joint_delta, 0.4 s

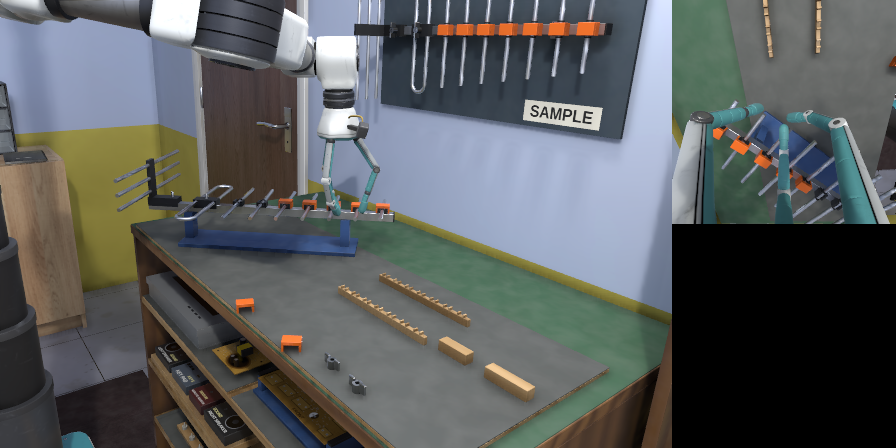R joints 76 51 -88 99 78 -81 -95, 603 -290 134, 4 0 -100, -80 59 -3, 30, tips 0 -42 200, 10 6 200, -10 5 200. Torso joints 486. Base. Camera -57 -1120 453, 58 75 -32, 79 -61 2

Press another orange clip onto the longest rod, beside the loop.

R468620466671466533516499t500500500i500500500m500500500 T499 B500500500
